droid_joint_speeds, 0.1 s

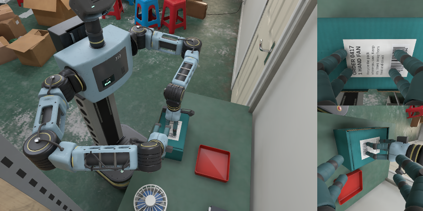R joints 95 47 -90 84 137 -83 -77, 477 -118 243, -27 65 -71, -27 65 71, 81, tips 19 -49 131, 19 48 131, -19 48 131, -19 -48 131. L joints 87 26 -91 103 -95 88 9, 430 43 113, 3 1 -100, 38 -93 0, 73, tips 19 45 132, 19 -44 132, -19 -39 132, -19 41 132. Torso joints 671. Base. Camera 703 -455 911, -38 53 -76, 80 60 1

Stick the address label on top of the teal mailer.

[0.00, -0.01, 0.00, 0.00, 0.00, 0.01, 0.01, 0.25, 0.000, 0.000, 0.000, 0.000, 0.000, 0.000, 0.000, 0.000, 0.000, 0.000, 0.000, 0.000, 0.00, 0.22, 0.00, 0.13, 0.00, -0.01, -0.10, 0.36, 0.000, 0.024, -0.002, 0.000, -0.029, -0.003, 0.000, -0.023, -0.002, 0.000, 0.028, -0.001, 0.000, 0.000, 0.000, 0.00]
